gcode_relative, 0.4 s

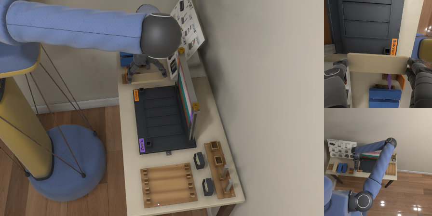R 604 -103 968, 0 0 -100, -100 9 0, 152, tips 0 -90 177, 15 86 178, -15 87 178. Base. Camera 455 -1075 2066, 13 57 -81, 97 -22 0

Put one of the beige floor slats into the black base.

G91 G1 X15.7 Y-89.4 Z-39.1 A0.0 B0.0 C0.0 S139.3
